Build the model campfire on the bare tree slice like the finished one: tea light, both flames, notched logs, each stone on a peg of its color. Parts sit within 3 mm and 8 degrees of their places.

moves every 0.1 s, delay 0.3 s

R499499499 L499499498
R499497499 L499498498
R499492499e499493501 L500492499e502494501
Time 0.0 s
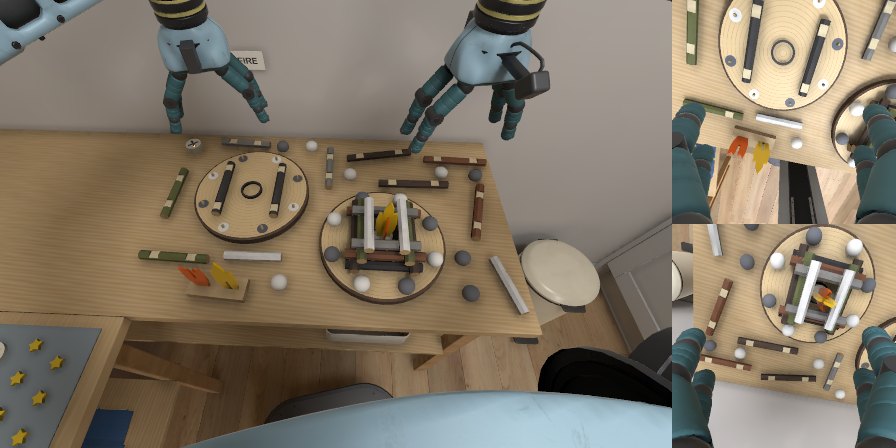C557 R541570333500600500402500481112t519434631i519566631m481566631r481434631e604528290 L454577350500600500598500519111t519566631i519434631m481434631r481566631e415533284

R500485498e499485501 L500485499e502486501
R500477498e499477501 L500476499e502478501
R500470498e499473501 L499470498e502473501
R499465498e498470501 L499466498e503470500
R499469499e498472501 L499470498e502472501
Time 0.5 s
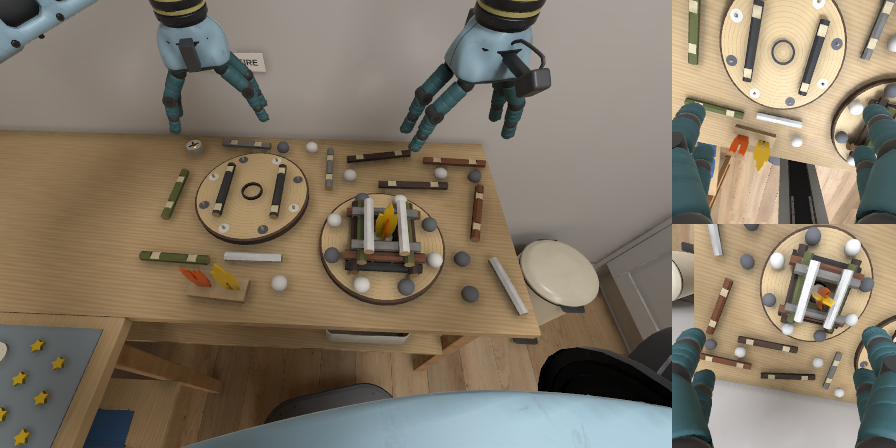C557 R541570332500600500402500481112t519434631i519566631m481566631r481434631e604527290 L454577350500600500598500519111t519566631i519434631m481434631r481566631e416532284

R499472499e498473501 L499472499e502474501
R500474499e499474501 L500474499e502475501
R500474499e499474501 L500474499e502475501
R500473499e499474501 L500474498e501475501
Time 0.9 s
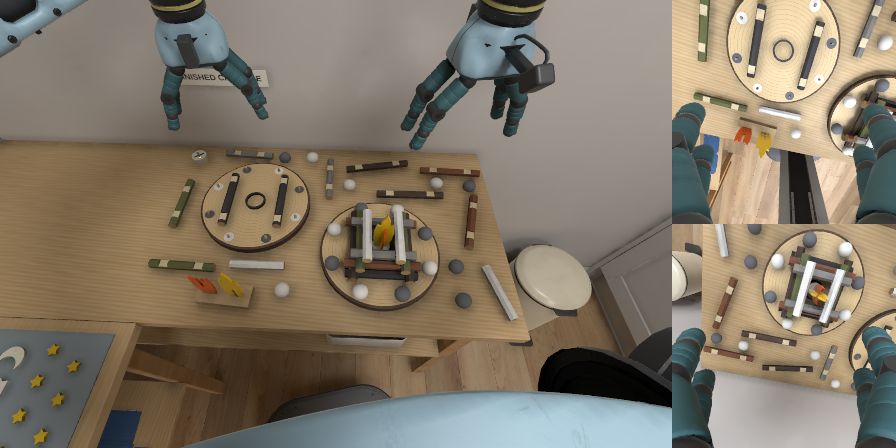C557 R541568333500600500402500481112t519434631i519566631m481566631r481434631e603526290 L454575350500600500598500519111t519566631i519434631m481434631r481566631e416531284

R499474498e499474501 L499474498e501475501
R499474498e499474501 L499474498e501475501
R499474498e499474501 L499474499e501475501
R499477499e499474501 L499477499e501475501
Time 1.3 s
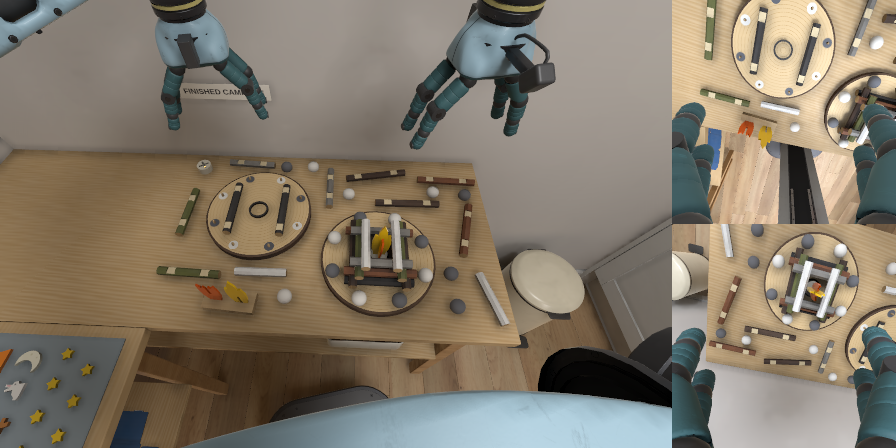C557 R541568333500600500402500481112t519434631i519566631m481566631r481434631e603526290 L454575350500600500598500519111t519566631i519434631m481434631r481566631e416531284

R500483499e500479501 L499483499e500480501
L500491498
hold
hold
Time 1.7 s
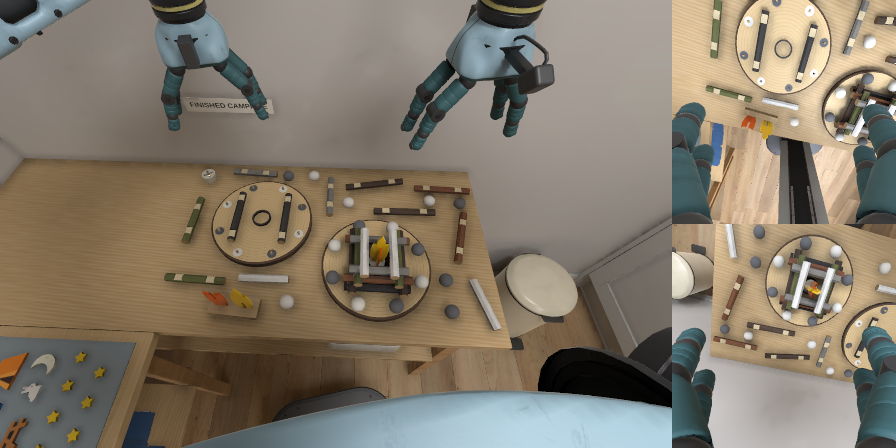C557 R541569332500600500402500481112t519434631i519566631m481566631r481434631e604527290 L454576350500600500598500519111t519566631i519434631m481434631r481566631e416532284

R499498499
hold
hold
R507509499t500507500i500493500m500493500r500507500 L496505493500492500500t500493500i500507500m500507500r500493500
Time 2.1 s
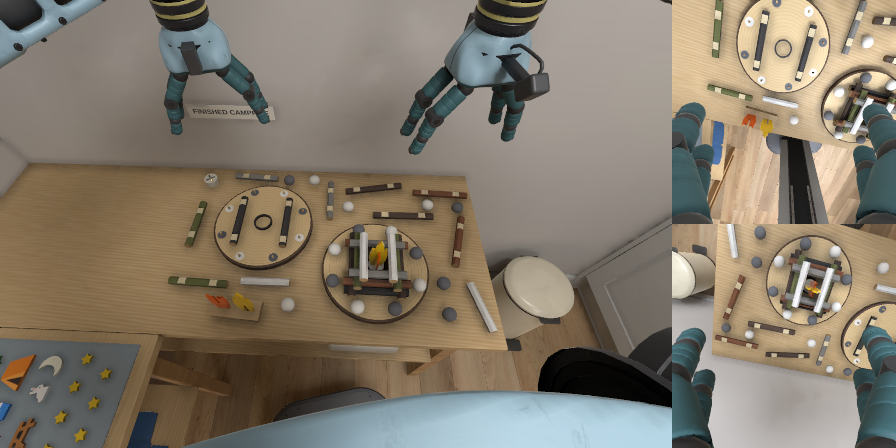C557 R541571333500600500402500481112t519434631i519566631m481566631r481434631e604528290 L454577350500600500598500519111t519566631i519434631m481434631r481566631e415533284

R517520500t500512500i500488500m500488500r500512500 L494512487500482500500t500488500i500512500m500512500r500488500
R529534501500499500500t500511500r500511500 L490521480500470500500t500488500i500512500m500512500r500488500
R537543501t500511499i500489499m500489499r500511499 L489526475500462500500t500489500i500511500m500511500r500489500
R542548502t500511500i500489500m500489500r500511500 L487529472500457500500t500489500i500511500m500511500r500489500
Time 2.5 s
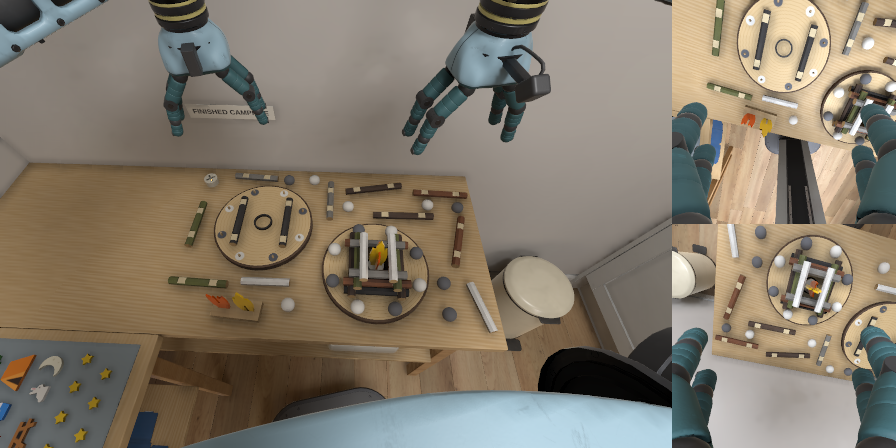C557 R544573333500600500402500481103t519441632i519560632m481560632r481440632e606530289 L453579349500600500596500527104t519560631i519440631m481440631r481560631e413534284

R544550502500499499500t500511500i500489500m500489500r500511500 L487530471500455500500t500489500i500511500m500511500r500489500
R544551502501498499500t500512500i500488500m500488500r500512500 L487531470500455500500t500489500i500511500m500511500r500489500
R544551502t500512500i500489500m500489500r500511500 L487531470500455500500t500489500i500511500m500511500r500489500
R544551502t500512500i500489500m500489500r500511500 L486531471500455500500t500489500i500511500m500511500r500489500
